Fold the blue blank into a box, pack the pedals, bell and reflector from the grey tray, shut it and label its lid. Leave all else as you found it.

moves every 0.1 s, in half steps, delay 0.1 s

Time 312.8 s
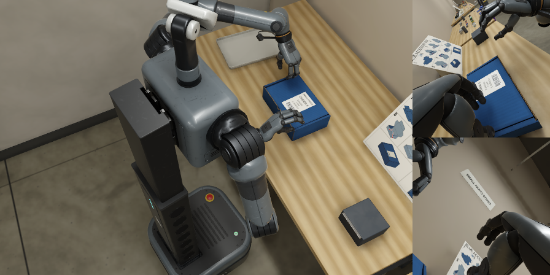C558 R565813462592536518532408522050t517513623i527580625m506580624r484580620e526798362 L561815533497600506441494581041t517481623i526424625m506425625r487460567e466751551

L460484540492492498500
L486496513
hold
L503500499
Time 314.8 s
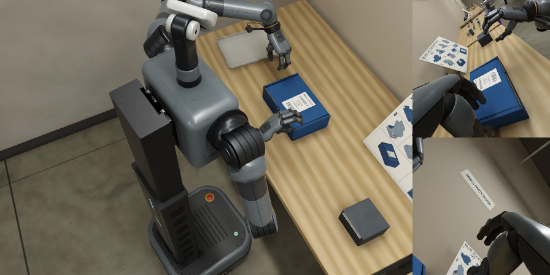C558 R564813461592536518532408522050t517513623i527580625m506580624r484580620e525798362 L554813540499600501438498578040t517482623i526425625m506425625r487460567e456748553

done
